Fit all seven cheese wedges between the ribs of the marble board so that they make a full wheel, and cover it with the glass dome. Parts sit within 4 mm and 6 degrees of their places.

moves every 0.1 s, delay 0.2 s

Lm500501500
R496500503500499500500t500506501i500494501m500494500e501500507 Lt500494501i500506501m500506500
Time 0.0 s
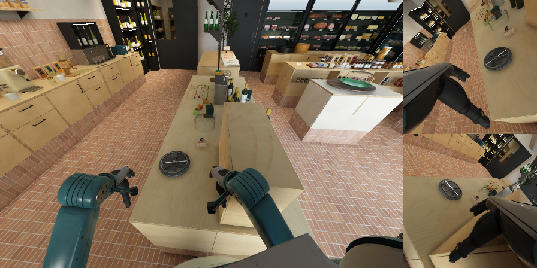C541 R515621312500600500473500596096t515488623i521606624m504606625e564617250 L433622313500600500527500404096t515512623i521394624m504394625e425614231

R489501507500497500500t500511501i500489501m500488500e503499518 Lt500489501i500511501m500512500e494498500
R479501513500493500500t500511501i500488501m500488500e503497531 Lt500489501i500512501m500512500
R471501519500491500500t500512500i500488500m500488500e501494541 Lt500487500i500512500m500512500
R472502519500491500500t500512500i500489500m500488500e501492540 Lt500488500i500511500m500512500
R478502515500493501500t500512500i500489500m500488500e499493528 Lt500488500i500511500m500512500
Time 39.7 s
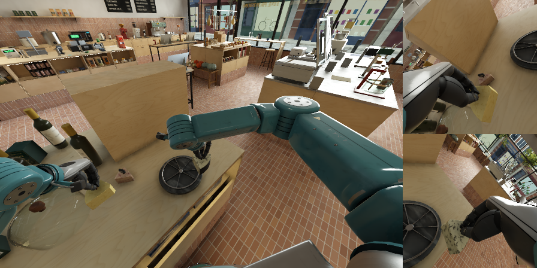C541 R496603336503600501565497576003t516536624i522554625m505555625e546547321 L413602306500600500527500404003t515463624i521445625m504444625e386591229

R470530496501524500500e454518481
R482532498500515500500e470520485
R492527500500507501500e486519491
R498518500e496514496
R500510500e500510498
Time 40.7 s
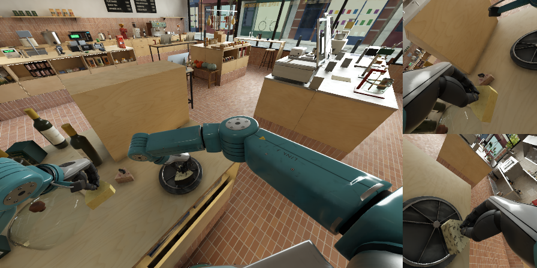C541 R480622334504600500591497541003t516536624i522554625m505555625e524558312 L413602306500600500527500404003t515463624i521445625m504444625e386591229

hold
R501501500
R503505501498499500500
R503509501497498500500
R502510501
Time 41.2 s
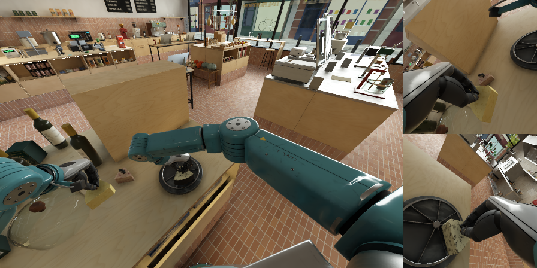C541 R481623334504600499591497542003t517537624i520555626m505555625e524559313 L413602306500600500527500404003t515463624i521445625m504444625e386591229

R501509500
R500508500
R500507500t501507498i500494498m500498499
R499506499t500501500i500499500m500499500
Rt499499500i500501500m500501500
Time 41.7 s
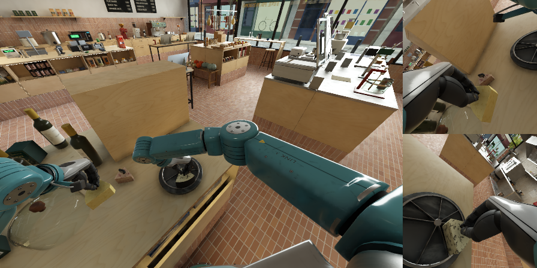C541 R481627335504600498590498543003t517537624i520555626m505554625e524561312 L413602306500600500527500404003t515463624i521445625m504444625e386591229

Rt499499500i500502500m500502500
Rt499498500i500502500m500503500
R500501499t499498500i500503500m500503500 Lt501486495
Rt500497500i500503500m500503500
Rt500499500m500503500
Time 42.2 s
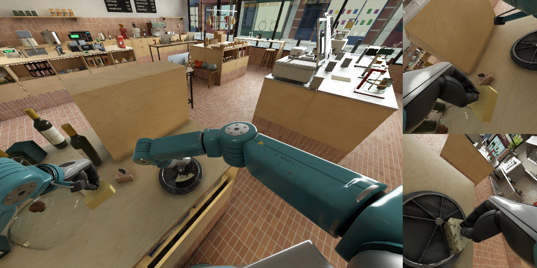C541 R481628334504600497590498543009t517534624i520558626m505558625e524562312 L413602306500600500527500404003t515463624i521445625m504444625e386591229

Rt499499500i500503500m500503500
hold
Ri501501499m499501500
Rt499499500
Ri501500500
hold
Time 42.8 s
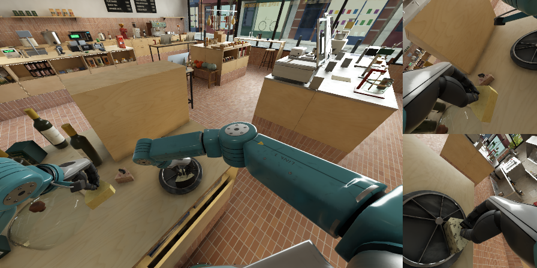C541 R481628334504600497590498543014t516532624i521561625m504561625e524562312 L413602306500600500527500404003t515463624i521445625m504444625e386591229

R499499501498501500500
R498498502496503499500
R497497504494504498500t500504500i500494500m500496500
R497498504493505497500
R498498503495504498500t500504500i500494499m500496500
Rt500504500i500498499m500495500
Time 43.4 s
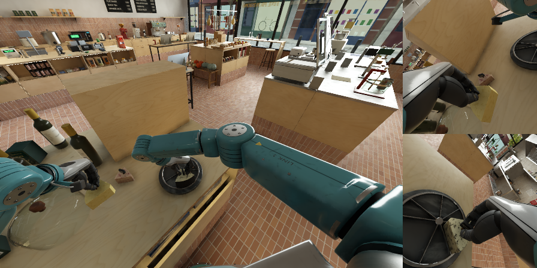C541 R480627335506599489593498538009t515534624i521558626m504559625e520562309 L413602306500600500527500404003t515463624i521445625m504444625e386591229

Rt500504500m500495500
R500500499500500500500t500501500i500499500m500500499
Rt500505498i499495499m500499499
Rt501510496i499492497m500497497
Rt501512496i499491497m500495498
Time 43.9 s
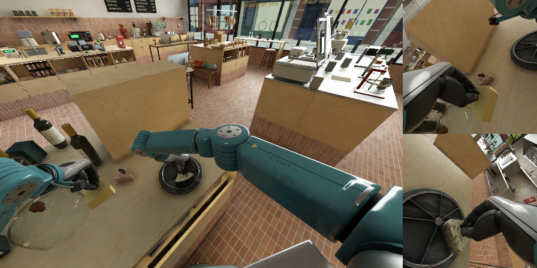C541 R480627335507599487593499536006t516536625i521557625m504557626e518562308 L413602306500600500527500404003t515463624i521445625m504444625e386591229

hold
R500498499501499500500
R500494498503497502500i500491497
R501491498506496503500
R503490498507496504500
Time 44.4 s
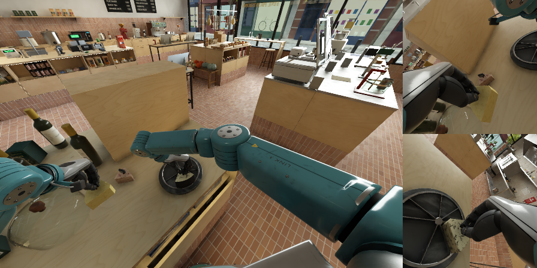C541 R480626335505599490592499539004t516537624i521555625m504556625e520561310 L413602306500600500527500404003t515463624i521445625m504444625e386591229

R503491497506496503500
R502492497504497503500
R501494498503498502500
R501496499502498501500
hold
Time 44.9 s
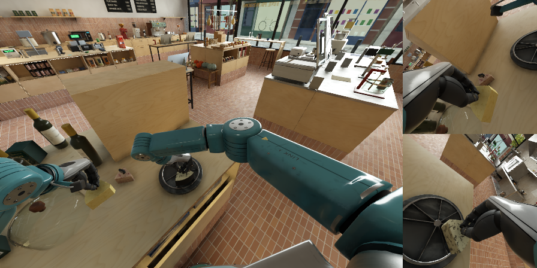C541 R480622334500600499590500544004t516537624i522555625m504556625e527559314 L413602306500600500527500404003t515463624i521445625m504444625e386591229

hold
hold
R501501500500502500500e499497500
R502502500500504500500
R502504500500504500500
R501506500
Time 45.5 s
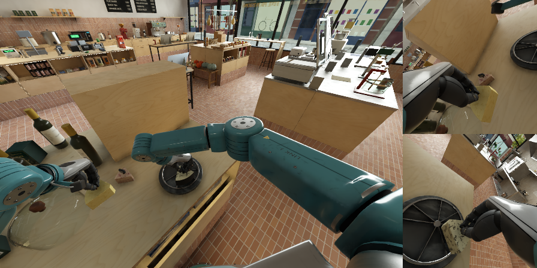C541 R481622334500600500590500543004t516537624i522555625m504556625e527559314 L413602306500600500527500404003t515463624i521445625m504444625e386591229

R500506500500501499500
R500506500
R500506499500500500500
R500507500
R500506500
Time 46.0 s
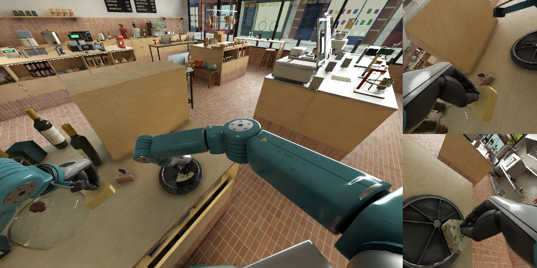C541 R481625334501600500591499540004t516537624i522555625m504556625e526561313 L413602306500600500527500404003t515463624i521445625m504444625e386591229

R500506500t500509497i499494498m501497499
R500504499t500503499i500498499m500499499
R499502499t500499500i500501500m500501500
Rt500499500i500501500
Rt500498500i500502500m500502500
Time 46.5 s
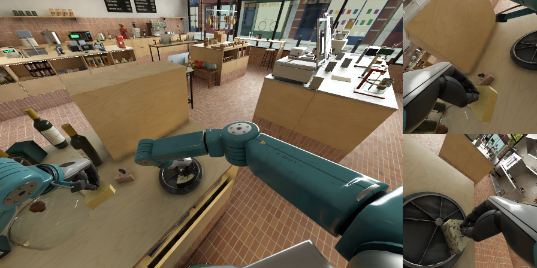C541 R481628334501600500591499540005t515536624i522555625m504557625e525562312 L413602306500600500527500404003t515463624i521445625m504444625e386591229

Rt500497500i500502500m500502500
Rt500496500i500503500m500504500
Rt500498500i500503500
Rt500499500i500503500m500502500
R500496500
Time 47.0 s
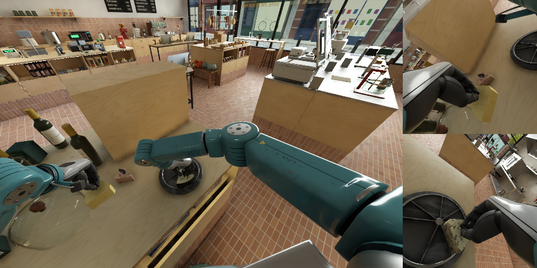C541 R481628334501600500591499540013t515532624i522559626m504561625e525562312 L413602306500600500527500404003t515463624i521445625m504444625e386591229

R500487500i499501500
R504476501500497500500i499501500 L503500502
R514465502500490500500e522470516 L511501509500501500500
R527464503500480500500t500496500i500504500m500504500e537452522 L523502518500503500500
R542476505500470500500t500494500i500506500m500506500e552451521 L536504528500505500500
